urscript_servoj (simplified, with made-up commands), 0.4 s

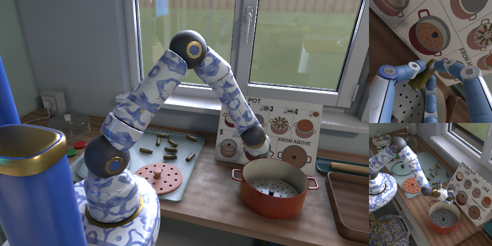R joints 38 39 -18 112 -71 -43 103, 511 -370 143, 77 -11 -63, 19 -90 39, 17, tips 0 -17 146, 13 8 146, -15 9 146. Torso joints 557. Base. Camera -427 -357 702, 85 27 -45, 30 -95 1
servoj([0.6679, 0.6767, -0.3133, 1.9591, -1.2469, -0.7576, 1.7987])
rq_move(224)
set_thumb([0.000, -0.017, 0.146])
set_index([0.013, 0.008, 0.146])
set_middle([-0.015, 0.009, 0.146])
set_torso([0.557])
set_base([0.000, 0.000, 0.0000])

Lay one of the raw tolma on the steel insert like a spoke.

servoj([0.8196, 0.7983, -0.3630, 1.7365, -1.4993, -0.9310, 1.9204])
rq_move(228)
set_thumb([0.000, -0.015, 0.146])
set_index([0.014, 0.007, 0.145])
set_middle([-0.014, 0.008, 0.145])
